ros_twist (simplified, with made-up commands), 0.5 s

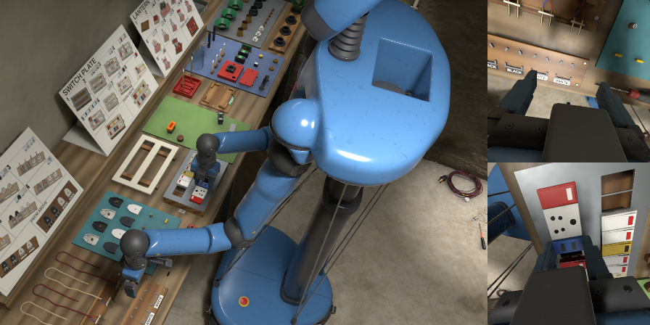R 351 10 61, 0 -1 -100, 100 -7 0, 43. L 405 456 127, 0 0 -100, 0 -100 0, 94. Base. Camera 84 985 1508, 9 -61 -79, -95 -28 11

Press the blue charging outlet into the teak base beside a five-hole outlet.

right_twist: {linear: {x: 0.001, y: 0.000, z: -0.019}, angular: {x: 0.00, y: 0.00, z: 0.00}}
right_gripper: {position: 0.034}
left_twist: {linear: {x: 0.000, y: 0.000, z: 0.000}, angular: {x: 0.00, y: 0.00, z: 0.00}}
left_gripper: {position: 0.094}
cmd_vel: {linear: {x: 0.000, y: 0.000}, angular: {z: 0.000}}
